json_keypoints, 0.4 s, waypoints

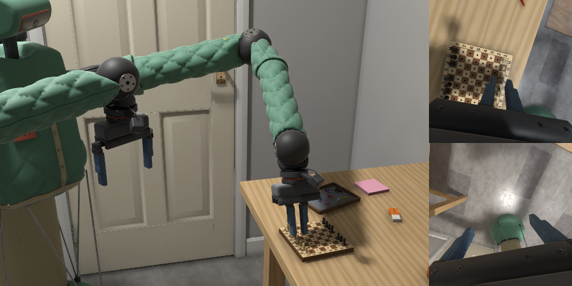R 641 -26 256, 0 0 -100, 0 -100 0, 110. L 872 314 51, 27 -15 -95, -47 -89 1, 19. Camera 1473 -570 720, -66 65 -38, 71 71 -1
{"right": {"points": [641.5, -25.2, 376.2, 641.3, 39.5, 256.0, 641.2, -90.5, 256.3]}, "left": {"points": [840.0, 331.3, 165.5, 863.1, 296.4, 51.4, 881.2, 330.8, 51.1]}}

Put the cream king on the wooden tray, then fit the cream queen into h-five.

{"right": {"points": [641.2, -25.7, 376.1, 641.1, 39.2, 256.0, 641.0, -90.8, 256.2]}, "left": {"points": [839.5, 330.8, 151.8, 863.0, 295.8, 37.8, 881.1, 330.2, 37.6]}}
